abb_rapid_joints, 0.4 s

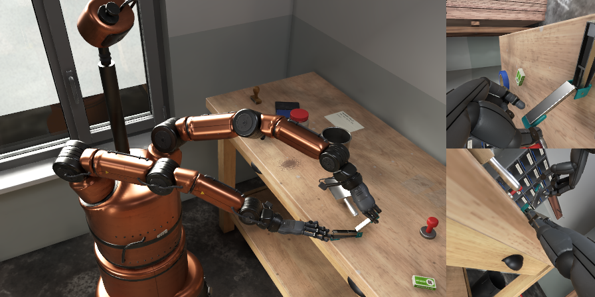R joints -50 98 -15 29 -7 -2 13, 546 442 828, 33 42 -84, 59 61 53, 25, tips 47 87 63, 23 120 81, 4 129 86, -15 121 82. L joints 39 50 23 40 -36 35 -52, 637 599 967, 15 59 -79, -97 26 2, 19, tips 13 -19 104, 12 -65 105, 5 -36 62, -8 -34 55. Torso joints 18. Camera 1251 -198 1922, -71 34 -61, 43 90 0
T_ROB_R: MoveAbsJ [-49.6,98.5,-15.5,29.1,-7.5,-1.5,13.2], vmax, fine, tool0;
T_ROB_R: g_MoveTo 24.6;
T_ROB_R: Set_thumb [46.7,87.2,62.7];
T_ROB_R: Set_index [22.9,120.1,81.2];
T_ROB_R: Set_middle [3.6,128.7,85.7];
T_ROB_R: Set_ring [-15.1,121.3,81.6];
T_ROB_L: MoveAbsJ [39.1,49.6,23.3,39.8,-36.4,34.5,-52.0], vmax, fine, tool0;
T_ROB_L: g_MoveTo 19.2;
T_ROB_L: Set_thumb [12.8,-18.8,104.2];
T_ROB_L: Set_index [11.7,-64.9,105.3];
T_ROB_L: Set_middle [5.0,-36.3,62.1];
T_ROB_L: Set_ring [-8.2,-34.2,55.2];
Set_torso [17.6];

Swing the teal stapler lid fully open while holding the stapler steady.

T_ROB_R: MoveAbsJ [-49.3,98.5,-14.2,28.4,-8.1,1.2,12.8], vmax, fine, tool0;
T_ROB_R: g_MoveTo 9.2;
T_ROB_R: Set_thumb [46.7,87.4,62.8];
T_ROB_R: Set_index [23.0,120.1,81.1];
T_ROB_R: Set_middle [2.6,110.2,101.1];
T_ROB_R: Set_ring [-15.2,121.3,81.5];
T_ROB_L: MoveAbsJ [38.6,47.7,22.1,43.3,-37.0,33.2,-49.7], vmax, fine, tool0;
T_ROB_L: g_MoveTo 19.4;
T_ROB_L: Set_thumb [12.9,-17.2,104.2];
T_ROB_L: Set_index [12.6,-61.6,105.3];
T_ROB_L: Set_middle [5.1,-36.3,61.5];
T_ROB_L: Set_ring [-8.2,-34.4,55.3];
